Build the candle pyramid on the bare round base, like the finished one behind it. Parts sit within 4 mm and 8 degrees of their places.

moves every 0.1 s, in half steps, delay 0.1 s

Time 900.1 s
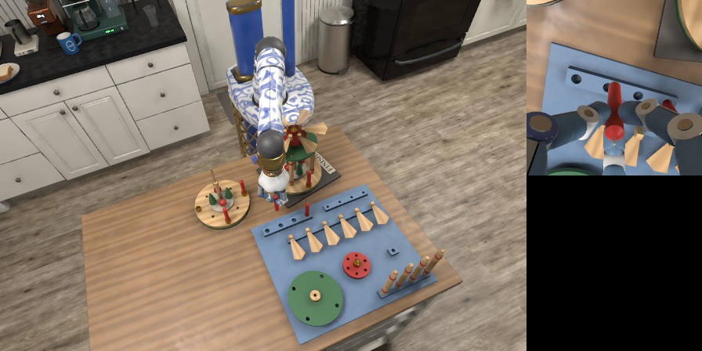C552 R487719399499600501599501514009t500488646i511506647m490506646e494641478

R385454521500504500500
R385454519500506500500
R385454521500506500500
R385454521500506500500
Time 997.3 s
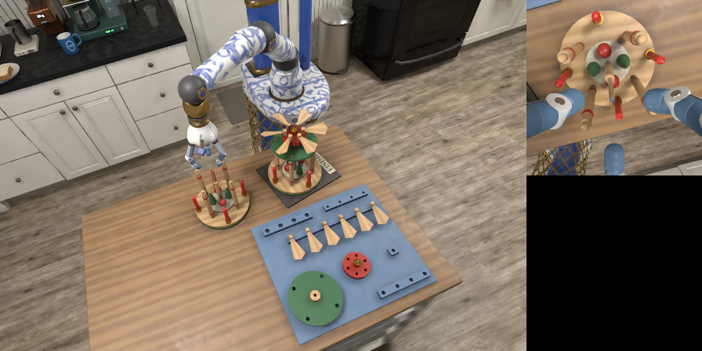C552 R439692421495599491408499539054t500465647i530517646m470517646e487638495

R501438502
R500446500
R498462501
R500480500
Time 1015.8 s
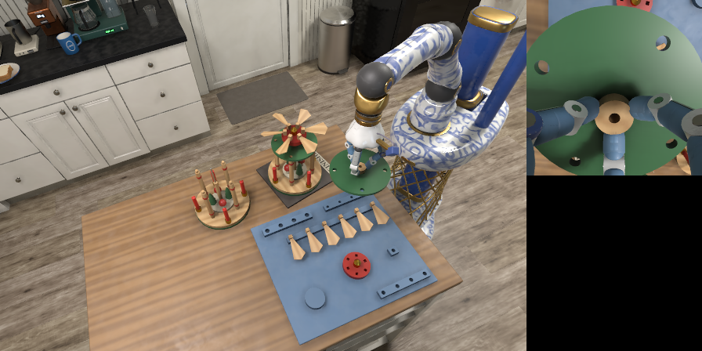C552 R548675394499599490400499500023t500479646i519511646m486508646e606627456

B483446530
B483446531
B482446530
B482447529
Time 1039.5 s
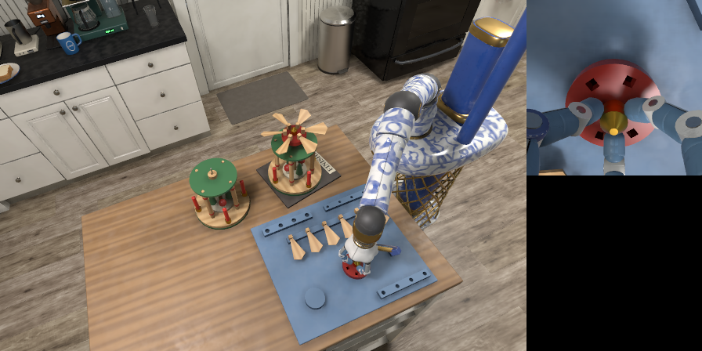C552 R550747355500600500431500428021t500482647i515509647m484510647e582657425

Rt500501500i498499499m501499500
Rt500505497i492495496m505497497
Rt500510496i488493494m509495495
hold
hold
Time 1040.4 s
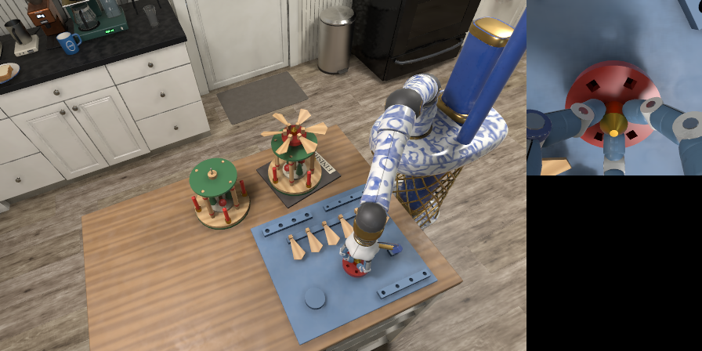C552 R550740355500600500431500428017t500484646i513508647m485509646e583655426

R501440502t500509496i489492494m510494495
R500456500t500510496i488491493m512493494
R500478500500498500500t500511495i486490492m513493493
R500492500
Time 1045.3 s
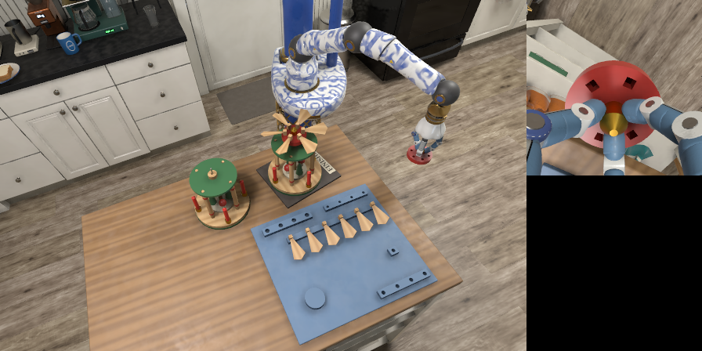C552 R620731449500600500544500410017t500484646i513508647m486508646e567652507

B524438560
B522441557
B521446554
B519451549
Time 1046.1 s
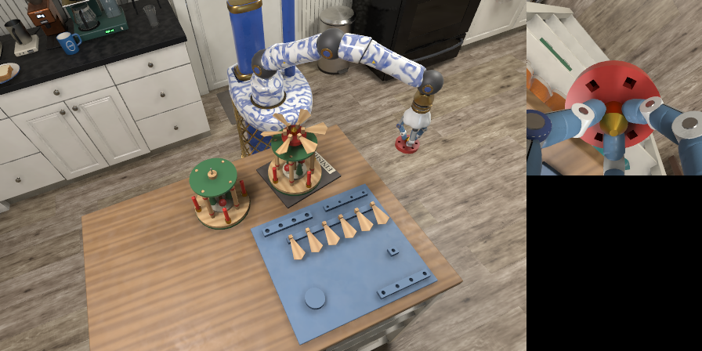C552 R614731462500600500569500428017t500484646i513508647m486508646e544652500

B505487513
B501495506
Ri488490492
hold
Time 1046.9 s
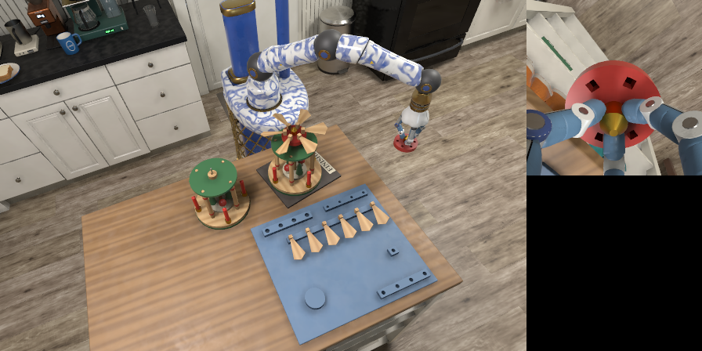C552 R613730463500600500571500430017t500484646i514508647m486508646e542652499

R487426498500512500500
R476410495500516500500
R459398489500518500500
R444398485501520502500
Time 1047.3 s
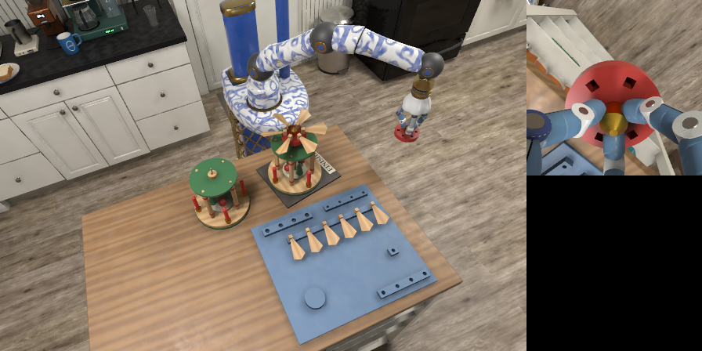C552 R609714462501600500564499423017t500484646i514508647m486508646e538646501

R428406481501522502500
R417416480501524502500
R405426475501526502500
R400436473502526499500
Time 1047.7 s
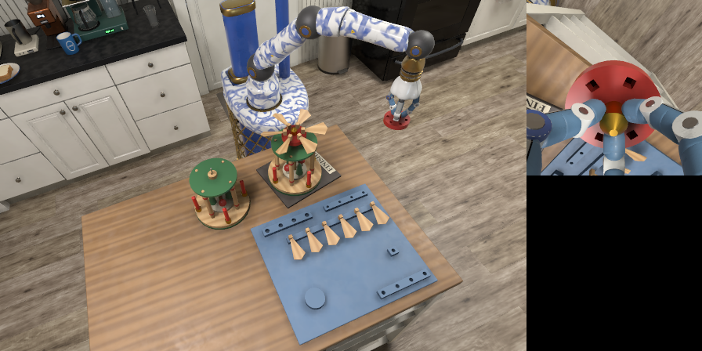C552 R593694458500600500550500414017t500484646i514508647m486508646e527634503

R394444472502528499500
R392452473501528502500
R390458471501530504500
R389464470501530502500
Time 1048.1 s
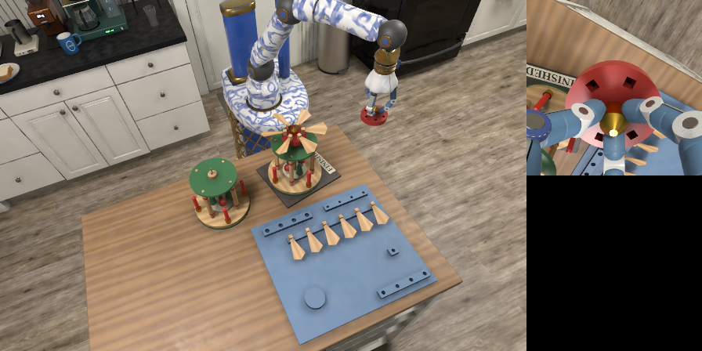C552 R571683453501600500532500405017t500484646i514508647m486508646e512623508

R387470468501530502500
R385474471501530502500
R385476471501532502500
R385478469501532502500
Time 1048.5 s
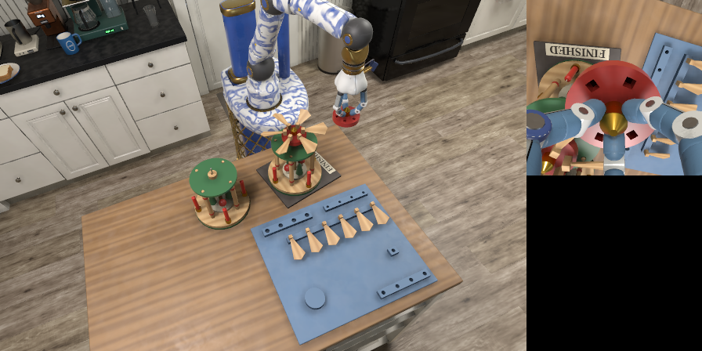C552 R546677447501600500509500400017t500484646i514508647m486508646e500617513

R385482469501530502500
R383486469501530502500
R383488469499532502500
R385488469499532502500
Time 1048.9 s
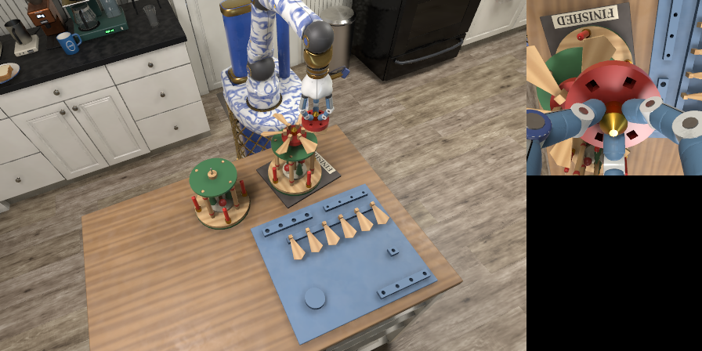C552 R521673440500600501486501401017t500484646i514508647m486508646e493614516

R385490469501530502500
R385492469501528502500t501512494i488490493m511492494
R383494469501528502500
R383496469501528502500
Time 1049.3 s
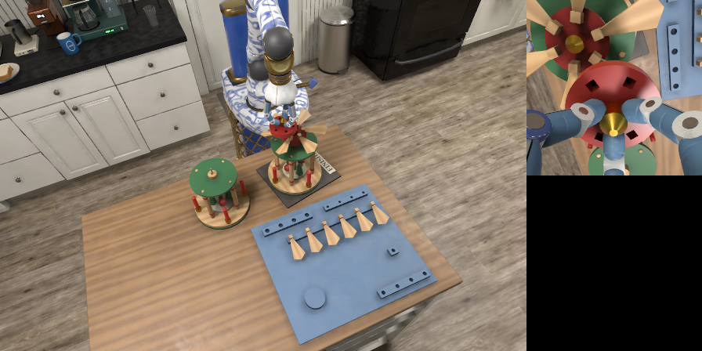C552 R496671434500600501464501407017t500484646i514508647m486508646e488614515

R383502469498528501500
R385506469498526501500
R385510469499524502500
R385516469501524502500
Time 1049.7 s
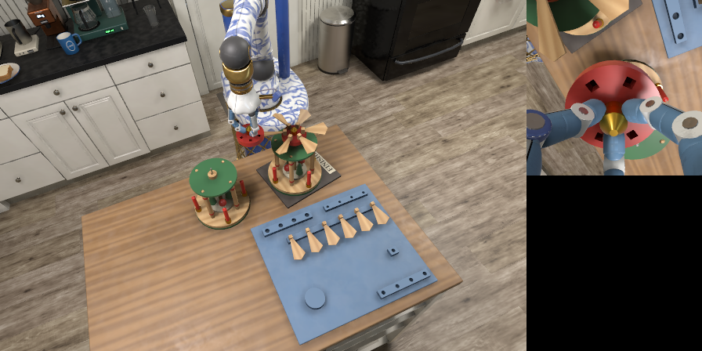C552 R471672428500600500446501416017t500484646i514508647m486508646e483616509

R387528470501524502500
R392540471499522502500
R410556476499518502500
R432568480498516501500
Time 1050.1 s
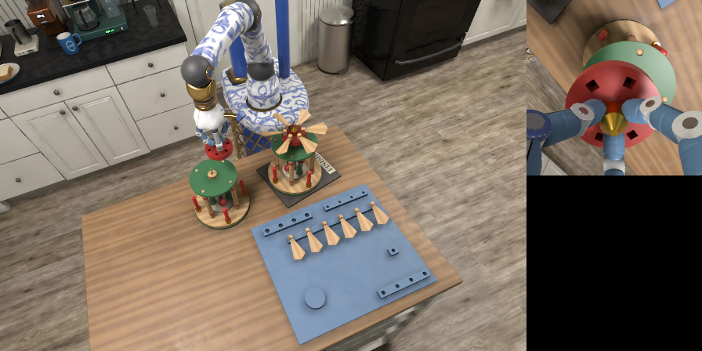C552 R447679422500600501433500426017t500484646i514508647m486508646e477621499

R459564489498510501500
R482548495499504502500
R496524499
R500508500500502500500
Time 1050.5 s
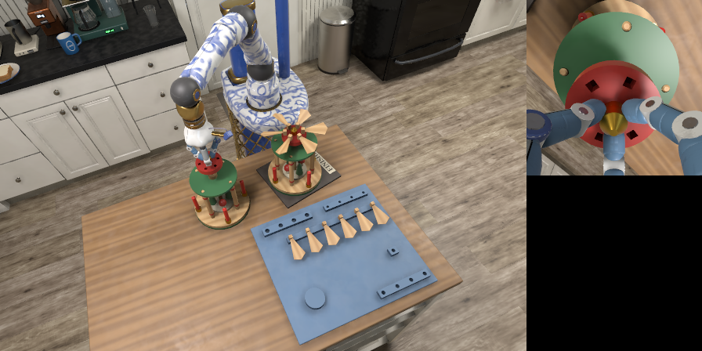C552 R439691420499600500428500430017t500484646i514508647m486508646e473624494

Rt501510495i490491494m508494495
R502498501500500500500t501509496i491493496m506495497
R502498501t501509496
R500502500498498499500
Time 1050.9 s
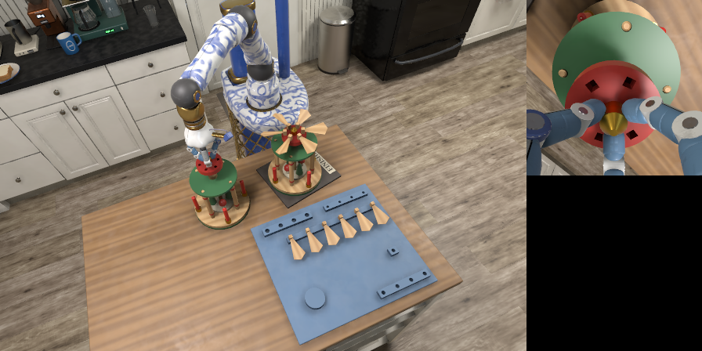C552 R439691420499600501428500431017t500483646i514508647m485508646e473624494

R499506498495498497500t501510496i491492495
R499510498497498497500
R500510500
R500510500
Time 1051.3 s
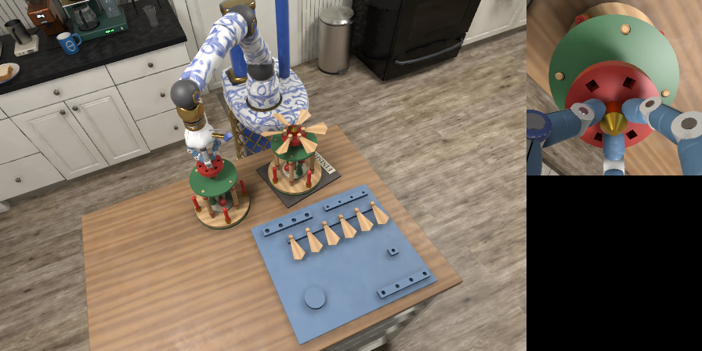C552 R439693420501600499429500430017t500484647i514508647m485508646e473624495

R500510500
R500510500
R500512500t501510495i491492494m508494496
R500498500t501512494i489491493m510493494
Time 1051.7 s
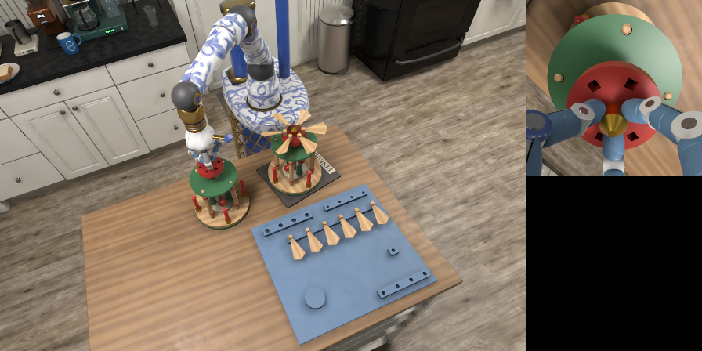C552 R439695420501600498429500430017t500484647i514507647m485508646e473624494

Rt501512494
Rt501511494
Rt501511495
hold
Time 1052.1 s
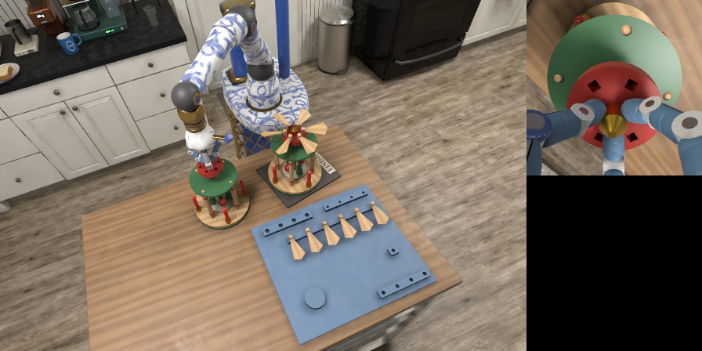C552 R439694420501600499429500430017t500484646i514507647m485508646e473624495

hold
R500500500t501509496i491493496m507495497
R500506500t501509496
R500510500i491493495
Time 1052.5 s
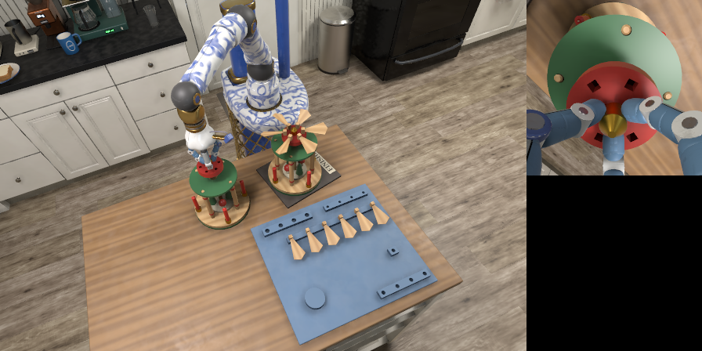C552 R439695420501600499429500430017t500484646i514507647m485508646e473624495

R500510500t501509496m508495496
R500510500
R500510500
R500510500
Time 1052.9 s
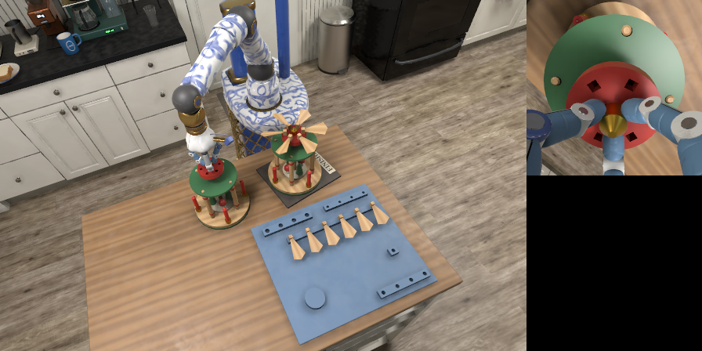C552 R439697420501600499429500430017t500484646i514507647m484508647e473624494

R500510500
R500508500
hold
Rt501510495i490493494m510494495
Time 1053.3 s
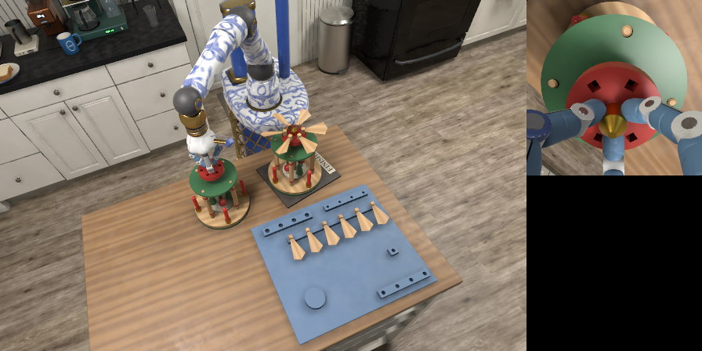C552 R439699420501600498429500430017t500484646i514507647m485508646e473625494

Rt501511495i488492494m512493494
Rt501512494i487491493m513493493
Rt500496499i503502500m497502500
Rt500493501
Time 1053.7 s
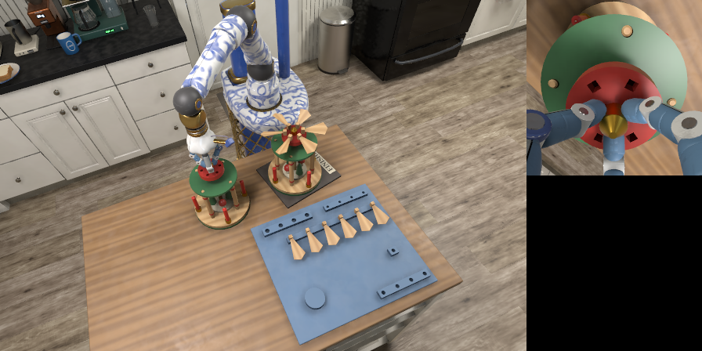C552 R439699420501600498429500430017t500484646i514507647m485508646e473625494

Rt500490503
Rt500490503i503502500m497501500
Rt500490502i503501499m497501499
Rt500490502i503501499m496501499
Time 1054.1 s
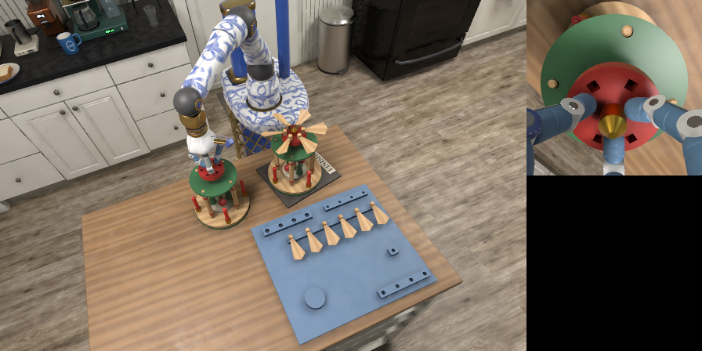C552 R439699420501600499429500430028t500473648i516509646m482510646e473625494

Rt500490502i503501500m496502500
Rt500490502i505503501m495503501
Rt500489501i506504502m495504501
Rt500489501i506505502m495504501
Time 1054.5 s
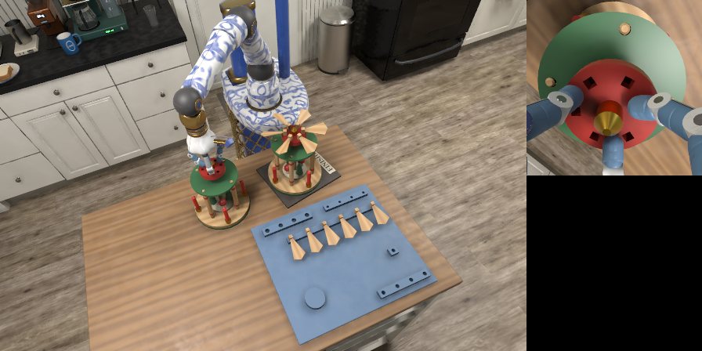C552 R439699420501600499429500430042t500462651i520511646m478512646e473625494

Rt500489500i507505502m494504501
Rt500489500i506504502m494504502
R500502500t500489500i505502501m496502501
Rt500489499i503500500m498500501
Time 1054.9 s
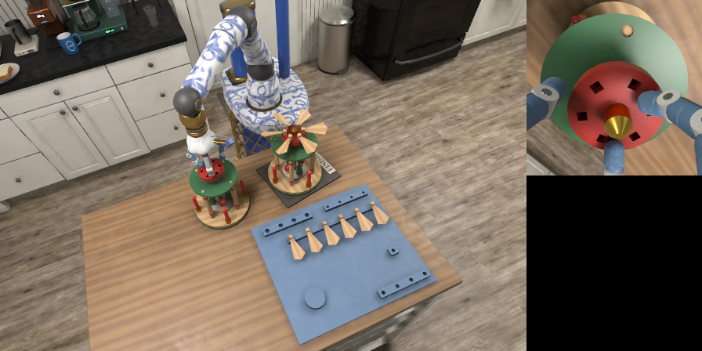C552 R439699420501600499429500430060t500448651i526515648m472516647e473625494

Rt500485498i501499499m500498500
R500494500t500482496i499497498m502497499
R500482500t500482495i498497498m503496499
R502460499500496500500t500482494i498499499m502499499
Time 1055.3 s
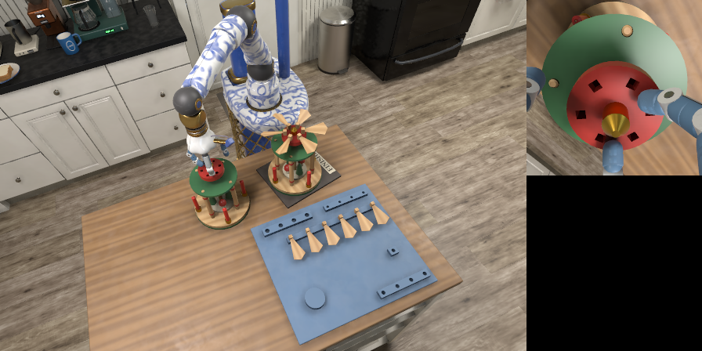C552 R439697420501600499429500430073t500427647i526513646m473514646e473624494

R505438496498488501500t500483493i500501500m501501500
R510446493498486499500t500484493i500502501
R509476495t500488494i501502501
R503496497500498500500t500491496
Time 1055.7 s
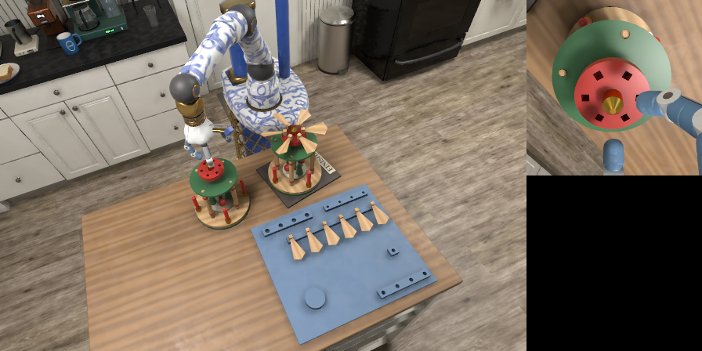C552 R441688419502600498434499425086t500407639i526514647m474514646e473624495

Rt500493497
Rt500494497
R507498496500498500500t500494497
R535488477498484501500t500494496
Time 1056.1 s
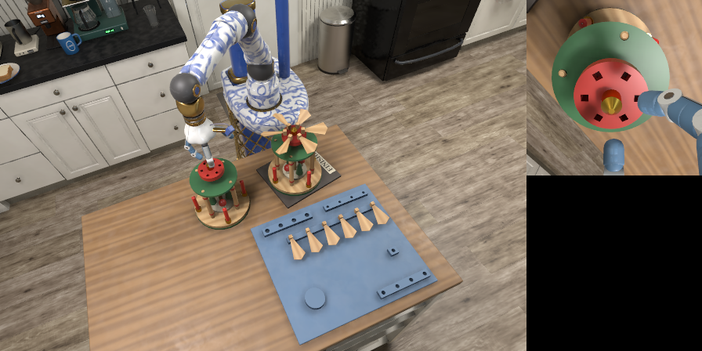C552 R441688419502600498435499424092t500398635i526515647m474514646e473624495

R565486458496472499500t500494496
R577512451496466499500t500494495
R575544451496464499500t500495496
R568560455496464501500t500495497
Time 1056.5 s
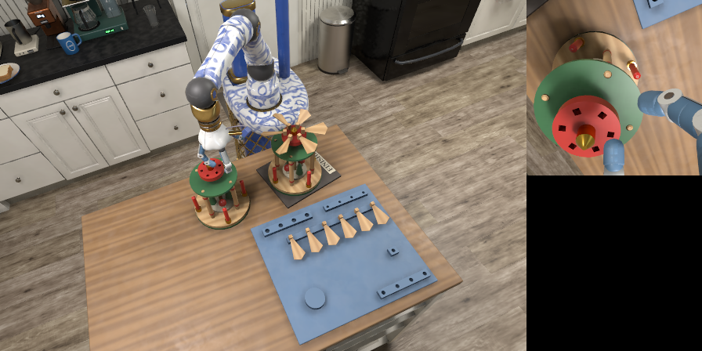C552 R454689410502600496451497413096t500392631i526515647m474514646e476626492

R563564459494464502500
R559566460494462500500t500496496
R558564462494462500500t500497497
R560564462494464500500
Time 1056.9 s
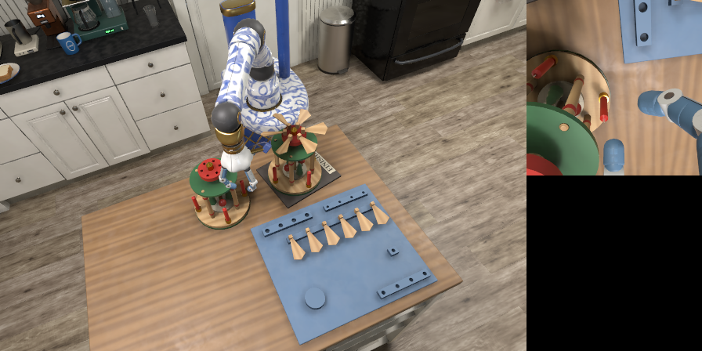C552 R467703401503600494477494403099t500387627i526515647m474514646e479630486

R560564462494464502500
R559566460494464502500
R561568459492464502500
R565572458492464502500
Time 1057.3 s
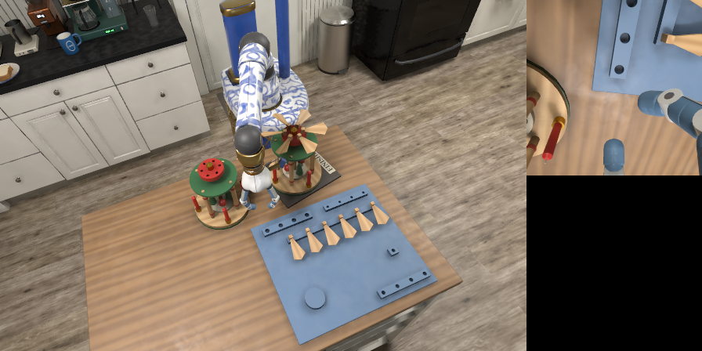C552 R482719391504599490508490401100t500385625i526515647m474514646e484639477

R567576458494464502500
R565580458494468502500
R558576462494474502500
R540560474494482502500
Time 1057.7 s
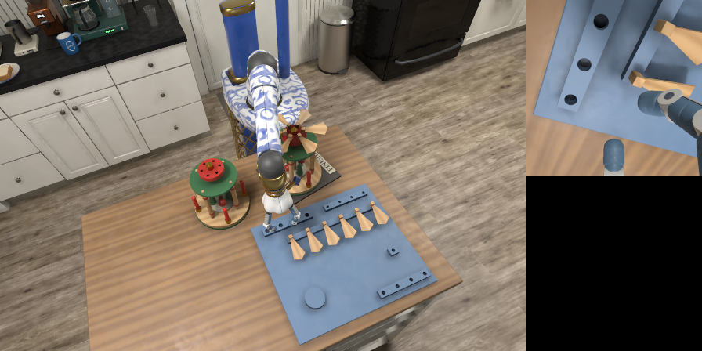C552 R496736382505599488531487406100t500385625i526515647m474514646e488652468

R523540485496488499500
R508518493
R501504498
hold
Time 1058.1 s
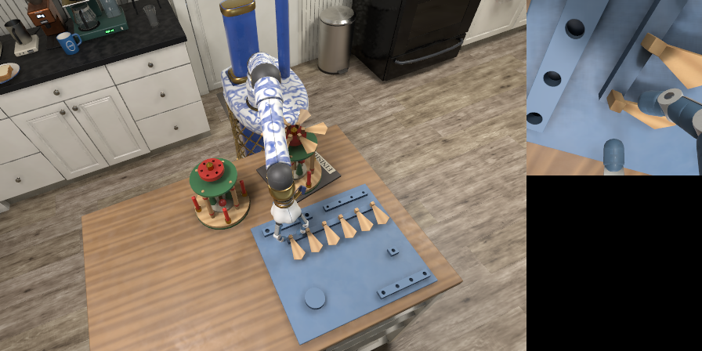C552 R499741380506599487536486408100t500385625i526515647m474514646e489656466

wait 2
R498502501
R498514501501500502500
R499526502
R501532502499500502500
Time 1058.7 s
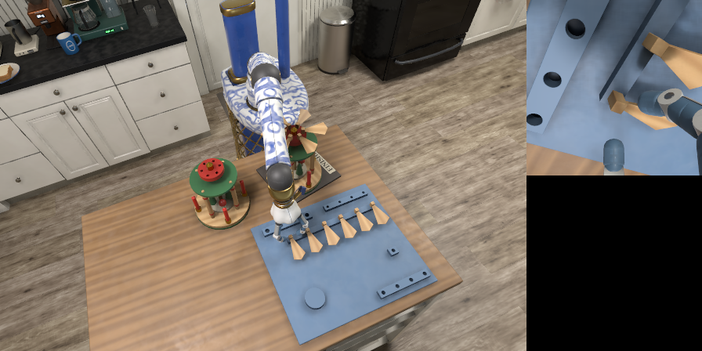C552 R498743380505599487536486408100t500385625i526515647m474514646e489656466

R501530502499500502500
R501518502
R500506500
hold
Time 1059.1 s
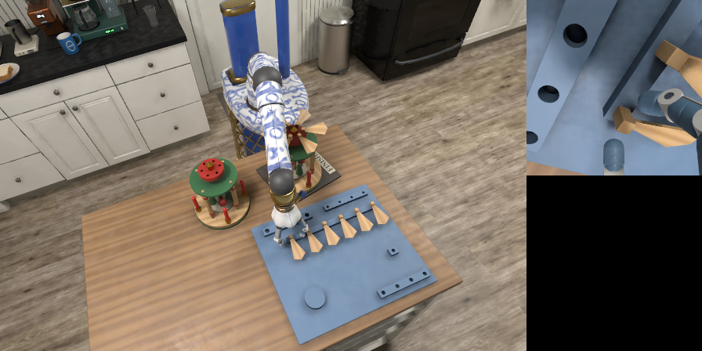C552 R498748380504599487536486408100t500385625i526515647m474514646e490658465

hold
Ri495497501m505497501
hold
Ri495497501m505497501
Ri494497501m505497501
